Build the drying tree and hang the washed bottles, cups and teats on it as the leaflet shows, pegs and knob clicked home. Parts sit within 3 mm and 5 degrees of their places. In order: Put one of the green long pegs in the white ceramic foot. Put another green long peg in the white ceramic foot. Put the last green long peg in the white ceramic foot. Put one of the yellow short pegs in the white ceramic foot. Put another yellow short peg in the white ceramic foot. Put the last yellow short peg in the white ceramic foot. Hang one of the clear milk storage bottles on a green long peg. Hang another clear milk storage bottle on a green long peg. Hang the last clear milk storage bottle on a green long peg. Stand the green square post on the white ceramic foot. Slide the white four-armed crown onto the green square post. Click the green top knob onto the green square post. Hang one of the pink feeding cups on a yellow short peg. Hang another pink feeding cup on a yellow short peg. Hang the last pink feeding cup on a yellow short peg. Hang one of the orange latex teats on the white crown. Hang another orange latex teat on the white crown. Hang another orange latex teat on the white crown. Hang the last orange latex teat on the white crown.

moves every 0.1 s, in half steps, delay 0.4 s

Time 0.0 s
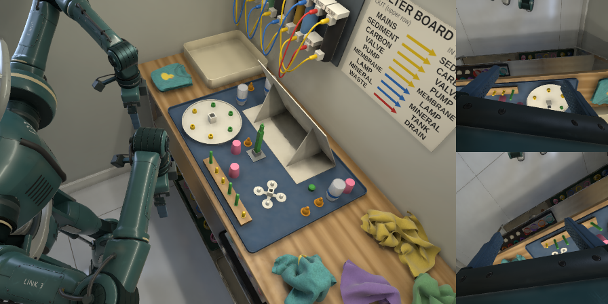C553 R468686349500600499481501598110e460644277 L439689425501600500481500598110e383620473

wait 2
L501498504
L503496512500502498500
L502494520e482500504
L502490526501504496500e478498503
L501488533501506496500e473502508
L502488538501506496500e470506511
L501486545501508494500e463508510
L501484551501510494500e459512511
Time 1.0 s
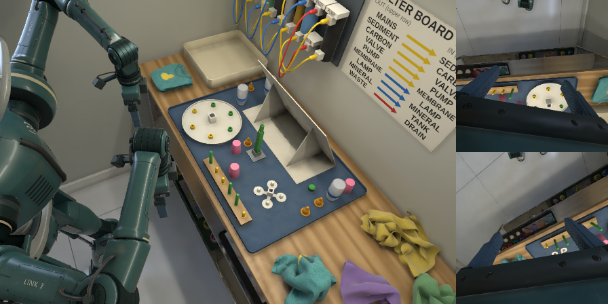C553 R468686350499600499481501598110e460644277 L440688428502600500482501598110e380621474

L497484554499510494500e456516514
L494486557499512494500e454520514
L492488557498514492500e454524514
L490492557498518492500e452530514
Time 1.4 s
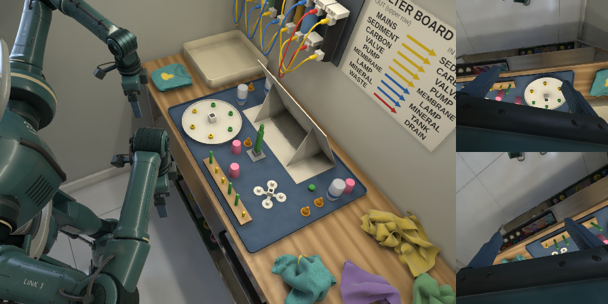C553 R469686349499600499481501598110e460644277 L440686435506600500487501599110e374622475

L487496556496520493500e456536514
L487500554496522493500e460544515
L488504550496526493500e465550516
L491510543494530491500e470548513
